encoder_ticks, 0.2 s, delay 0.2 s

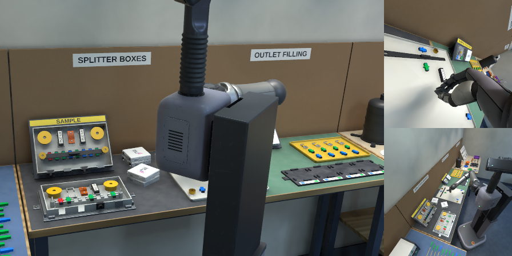R joints 90 119 61 127 37 84 -60, 220 -485 94, 0 0 -100, -16 -99 0, 6, tips 13 30 104, 20 49 105, 6 49 106, -8 34 50. Torso joints 834. Base. Camera -486 1126 857, 40 -85 -36, -89 -44 6
3069,3397,2742,3496,2469,3004,1369,6,13,30,104,20,49,105,6,49,106,-8,34,50,834,0,0,2048

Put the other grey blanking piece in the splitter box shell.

3114,3114,2700,3498,2523,3086,1491,0,14,43,100,19,42,103,5,42,103,-8,35,47,834,0,0,2048
